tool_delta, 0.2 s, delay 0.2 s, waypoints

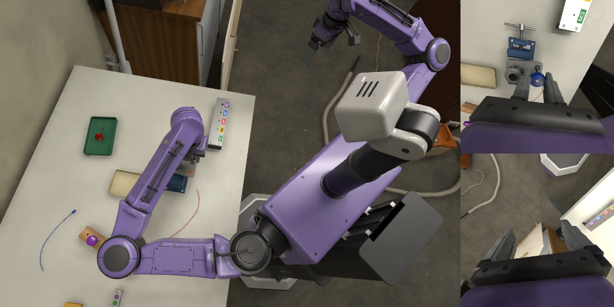R 331 680 638, 0 100 0, -75 0 -66, 94. L -63 823 323, 0 100 0, 99 0 -17, 29. Base. Camera 949, 7 92 38, 100 -7 0

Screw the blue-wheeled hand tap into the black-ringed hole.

R500501500 L500500500500500576493 B500500500
